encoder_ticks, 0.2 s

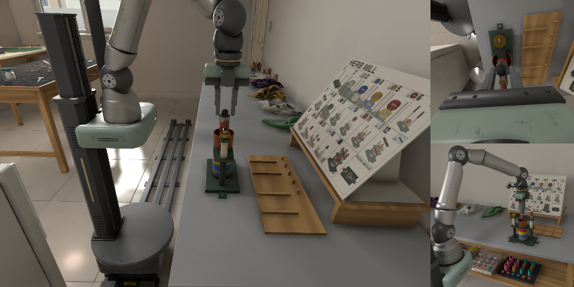R joints 8 21 -35 101 14 62 43, 436 -284 1020, 0 0 -100, 100 0 0, 30. Torso joints 484. Base. Camera 398 -891 1240, 2 88 -47, 100 -1 3
2137,2286,1651,3195,2202,2758,2532,30,484,0,0,2048

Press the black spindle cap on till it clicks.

2134,2275,1648,3177,2193,2785,2540,30,484,0,0,2048
